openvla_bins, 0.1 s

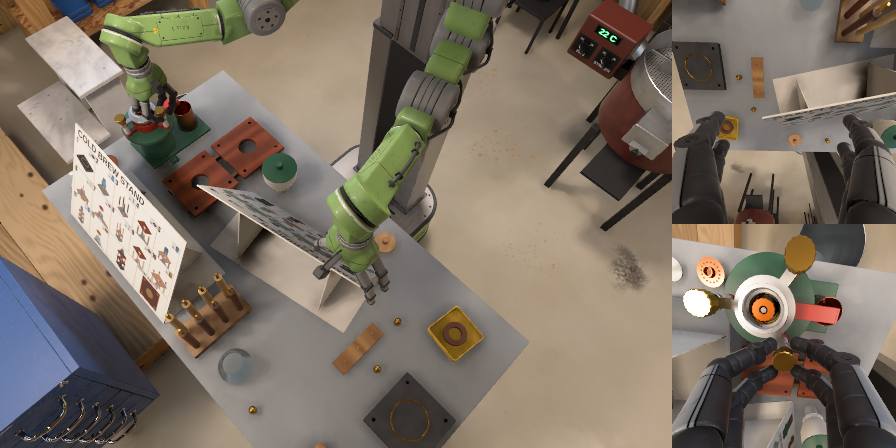R -454 -292 1241, -2 42 91, 59 -72 35, 13, tips 18 -15 146, 18 15 147, -18 15 146, -18 -15 146. L 27 82 930, -2 43 90, -70 -65 29, 126, tips 18 74 147, 18 -74 147, -18 -74 147, -18 74 147. Base. Camera 1188, 3 -43 -90

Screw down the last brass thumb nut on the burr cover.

128 128 128 129 109 88 27 128 128 128 128 128 128 128 128 128 128 128 128 128 128 128 128 128 128 255 128 128 128 128 128 128 128 128 128 128 128 128 128 128 128
